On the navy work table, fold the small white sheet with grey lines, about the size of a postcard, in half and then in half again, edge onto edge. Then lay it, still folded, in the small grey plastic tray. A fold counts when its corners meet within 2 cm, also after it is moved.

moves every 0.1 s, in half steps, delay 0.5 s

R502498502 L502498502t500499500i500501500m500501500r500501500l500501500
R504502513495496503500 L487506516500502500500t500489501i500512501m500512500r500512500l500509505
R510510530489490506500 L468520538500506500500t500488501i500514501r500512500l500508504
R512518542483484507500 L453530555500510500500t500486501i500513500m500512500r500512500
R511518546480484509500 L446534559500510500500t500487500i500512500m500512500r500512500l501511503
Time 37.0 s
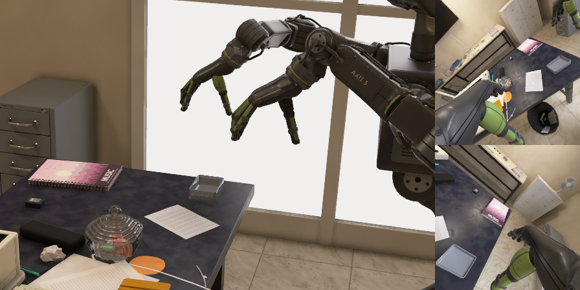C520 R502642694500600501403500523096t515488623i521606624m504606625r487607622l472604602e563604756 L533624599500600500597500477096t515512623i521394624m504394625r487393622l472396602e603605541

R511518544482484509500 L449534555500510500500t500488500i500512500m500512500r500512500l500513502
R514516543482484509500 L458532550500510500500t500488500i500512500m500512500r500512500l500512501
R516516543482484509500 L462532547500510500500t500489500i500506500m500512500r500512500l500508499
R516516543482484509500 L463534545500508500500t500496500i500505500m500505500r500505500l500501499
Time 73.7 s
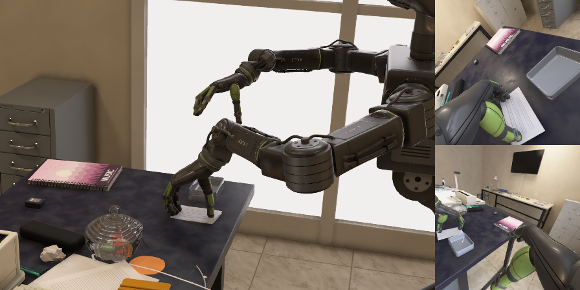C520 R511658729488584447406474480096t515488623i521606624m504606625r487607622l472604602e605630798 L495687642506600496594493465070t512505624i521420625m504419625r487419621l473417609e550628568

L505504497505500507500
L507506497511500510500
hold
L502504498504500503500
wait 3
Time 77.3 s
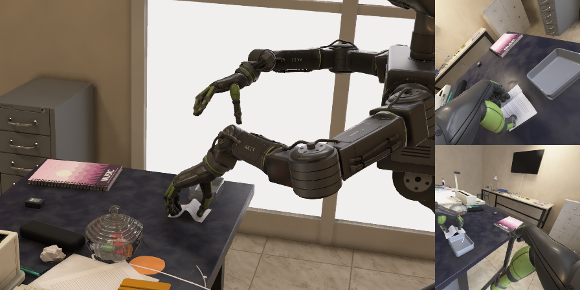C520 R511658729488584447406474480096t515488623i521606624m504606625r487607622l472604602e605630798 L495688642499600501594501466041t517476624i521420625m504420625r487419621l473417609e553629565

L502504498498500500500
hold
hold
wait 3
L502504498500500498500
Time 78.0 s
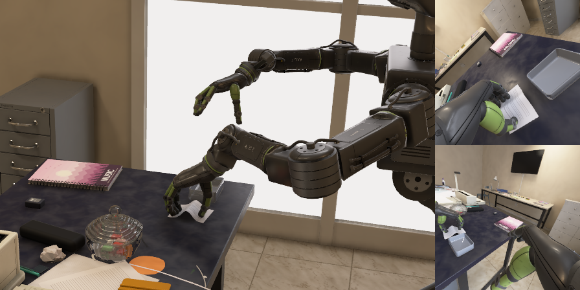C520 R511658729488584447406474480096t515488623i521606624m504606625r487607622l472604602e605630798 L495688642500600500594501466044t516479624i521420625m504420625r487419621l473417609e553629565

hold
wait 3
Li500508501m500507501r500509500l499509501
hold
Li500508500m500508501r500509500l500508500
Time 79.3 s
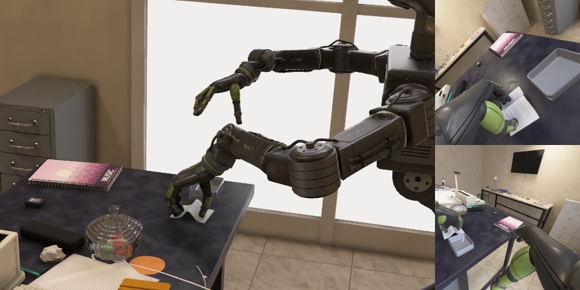C520 R511658729488584447406474480096t515488623i521606624m504606625r487607622l472604602e605630798 L495688642500600501594500465038t516481625i521429626m504429626r487430622l472428610e553629565

hold
L504498499t499486500i500507500m500511500r500511500l500510500
L507498497
Lt499486499i500507499m500506499r500505500l500505500
L504496499t500494499i500506499m500504499r500503500l501503500
L504494499t500494500i500504500m500502500
L504490499t500496500l500502500
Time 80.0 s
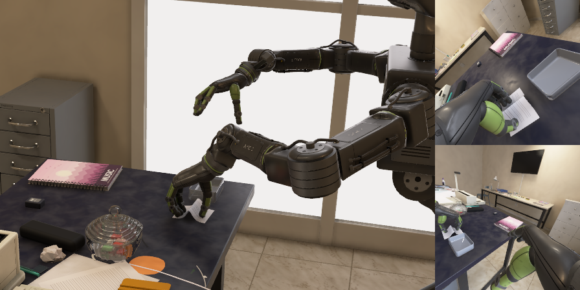C520 R511658729488584447406474480096t515488623i521606624m504606625r487607622l472604602e605630798 L495688642500600501594500466034t516481625i521433626m504432626r487432622l472431609e553629565

L502490500t500496499i500502499r500506500l500506500
L502490500t501491497i500506498m500504499r500507500l500507500
L502490500t501491497
L502490500
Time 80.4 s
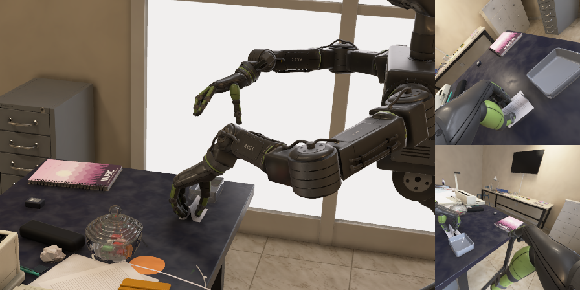C520 R511658729488584447406474480096t515488623i521606624m504606625r487607622l472604602e605630798 L496687641501600500594500466011t515468624i521441625m504442625r487441622l472440609e553629565

L502492500t500496499
L502494500t500497500i500502500
Lt500498500
Lt500499500r500501500l500501500
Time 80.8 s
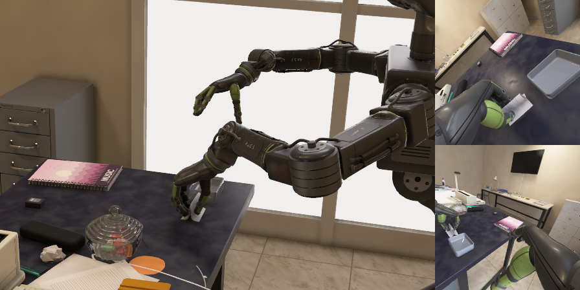C520 R511658729488584447406474480096t515488623i521606624m504606625r487607622l472604602e605630798 L496686641501600500594500466001t515461623i521445625m504446625r487449622l472447609e553628564

Lr500502500
Lt500499500
Lt500499500i500501500
Lt500506501i500494501m500493501r500493501l498493502
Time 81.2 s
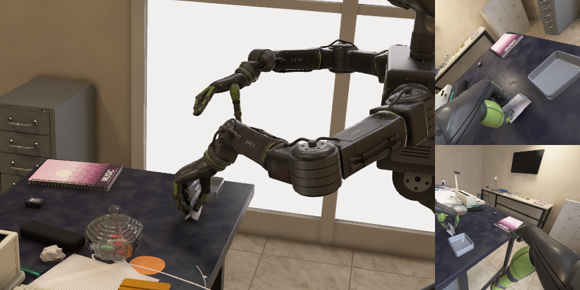C520 R511658729488584447406474480096t515488623i521606624m504606625r487607622l472604602e605630798 L496685641500600500594500466001t515461624i521445625m504446625r487449622l473448609e553628564

Lt500517501i500484501m500484501r499479502l497483502
Lt500523500i499481500m500474501r500469501l499474501
Lt500519499i500480499m500480500r501479499l502476499
Li500487499m500488499
Lr501495498l502492498
Lm500498500r500496499
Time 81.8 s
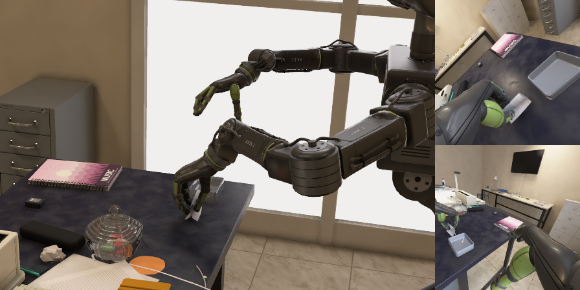C520 R511658729488584447406474480096t515488623i521606624m504606625r487607622l472604602e605630798 L496685641501600500594500466009t515466625i521442626m504443625r487446623l471445610e553628564

hold
hold
hold
hold
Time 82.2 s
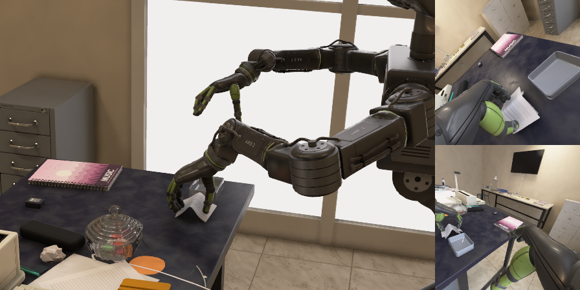C520 R511658729488584447406474480096t515488623i521606624m504606625r487607622l472604602e605630798 L496685641501600500594500466053t515487624i521419625m504419625r488421622l472417610e553628564

L502500498
hold
L502500500
L500500500
L500500500
L502500500
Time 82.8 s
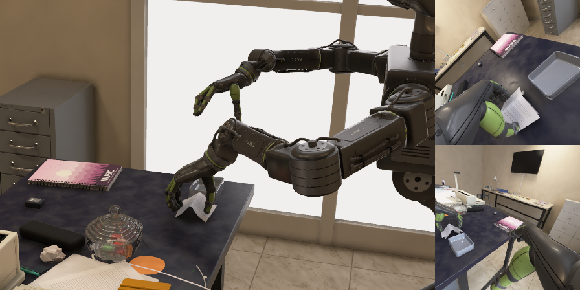C520 R511658729488584447406474480096t515488623i521606624m504606625r487607622l472604602e605630798 L496685641500600500594500466055t515488624i521418625m504418626r488418622l473415609e554628564

L502500500
L502502500
hold
hold
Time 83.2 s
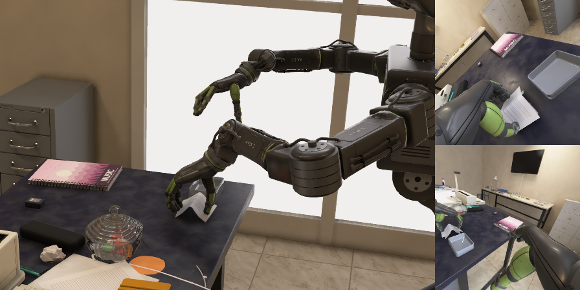C520 R511658729488584447406474480096t515488623i521606624m504606625r487607622l472604602e605630798 L496685641501600500594500466055t515488624i521418625m504418626r488418622l473415609e553628564

hold
hold
hold
hold
